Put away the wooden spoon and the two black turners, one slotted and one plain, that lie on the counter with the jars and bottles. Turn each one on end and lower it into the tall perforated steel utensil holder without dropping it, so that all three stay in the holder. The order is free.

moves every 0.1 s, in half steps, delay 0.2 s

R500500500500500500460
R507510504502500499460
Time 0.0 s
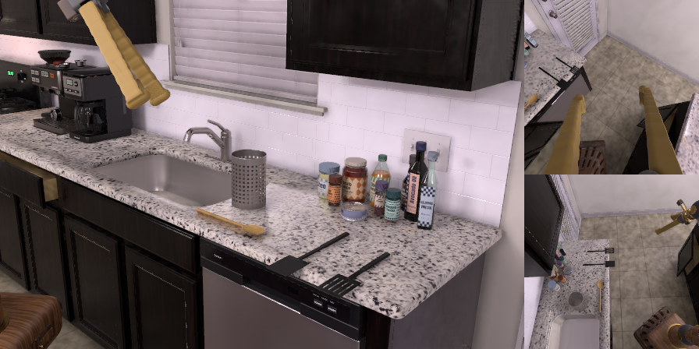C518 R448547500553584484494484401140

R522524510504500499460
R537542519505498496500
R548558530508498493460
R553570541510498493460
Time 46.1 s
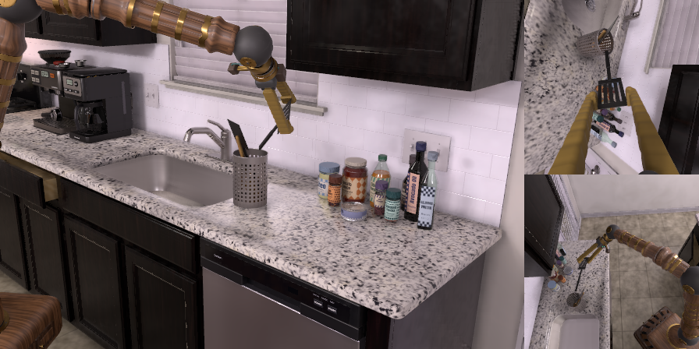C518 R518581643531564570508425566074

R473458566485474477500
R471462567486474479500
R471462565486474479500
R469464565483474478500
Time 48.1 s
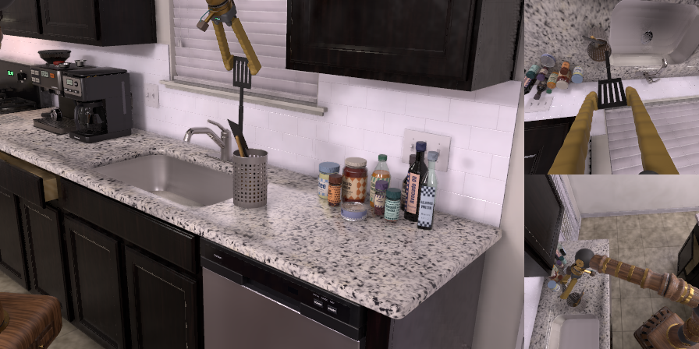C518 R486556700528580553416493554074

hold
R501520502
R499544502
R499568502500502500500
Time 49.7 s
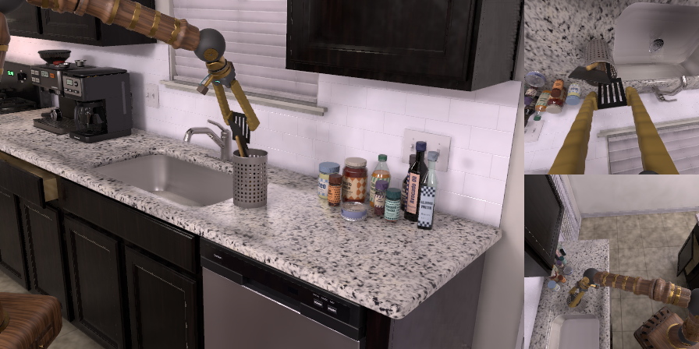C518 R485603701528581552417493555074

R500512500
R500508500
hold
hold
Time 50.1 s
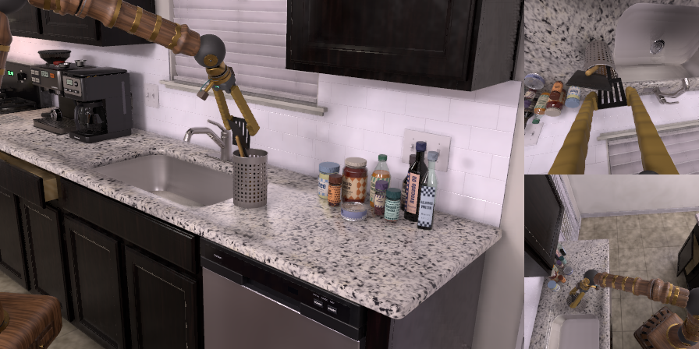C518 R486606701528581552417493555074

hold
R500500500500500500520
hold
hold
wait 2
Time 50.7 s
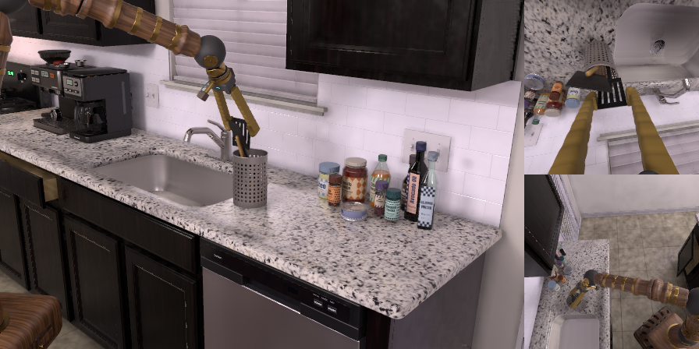C518 R486607702528581552417493555077

hold
R497488497
R492472488
R488450479
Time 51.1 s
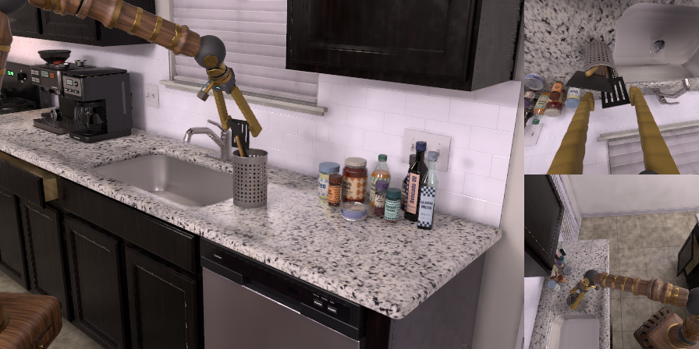C518 R485606701528581552417493555094

R483432471
R482420466
R481418464
R483428470
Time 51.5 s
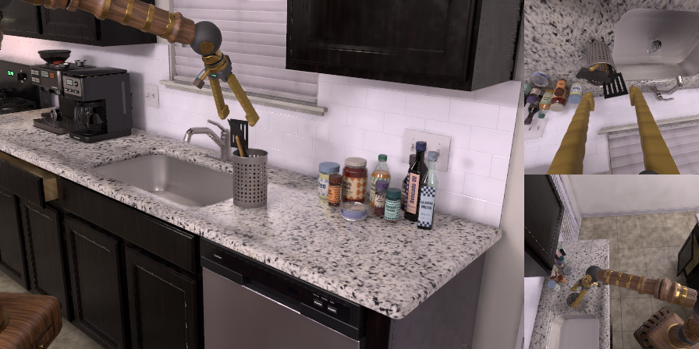C518 R483594696528581552417493555094

R488446479
R492470488
R496484495
R498494499
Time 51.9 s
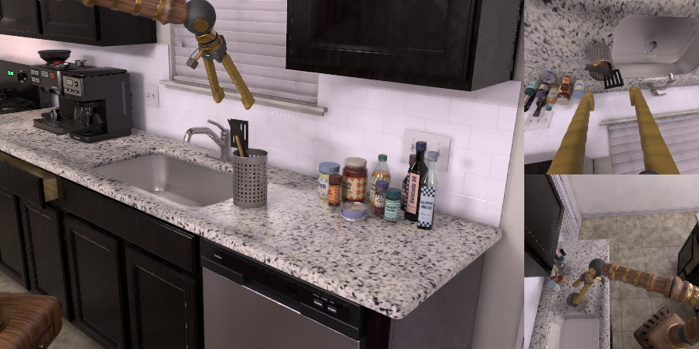C518 R480582691528581552417493555094

hold
hold
hold
hold
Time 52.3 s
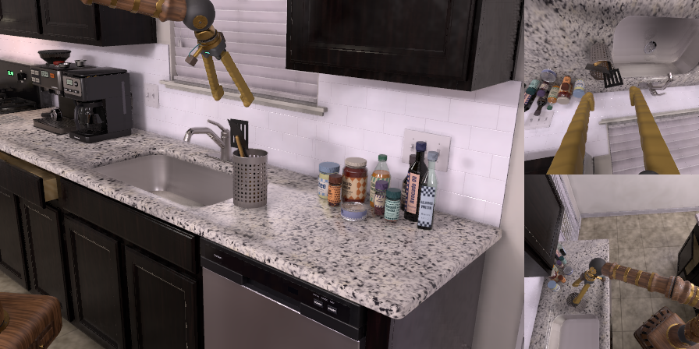C518 R479580690528581552417493555094

hold
hold
hold
hold
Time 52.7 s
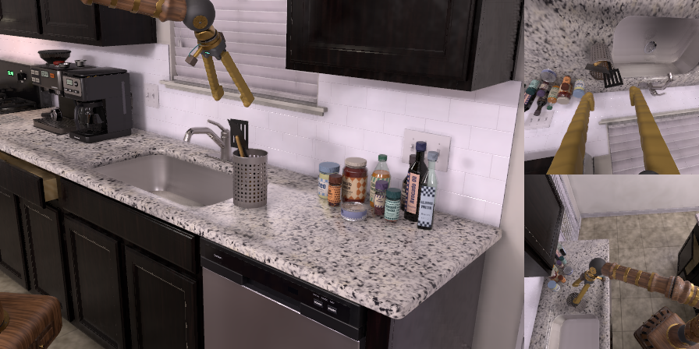C518 R479580690528581552417493555094

hold
hold
hold
hold
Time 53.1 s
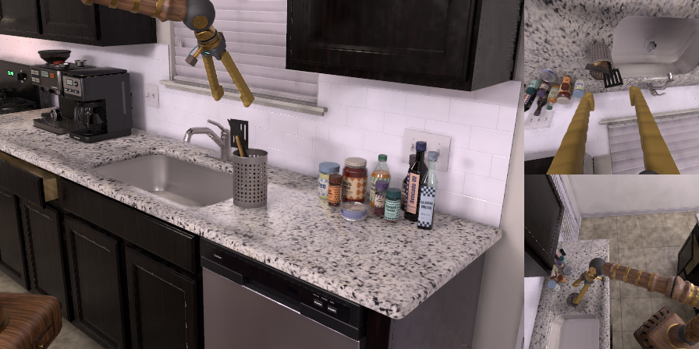C518 R479580690528581552417493555094

done
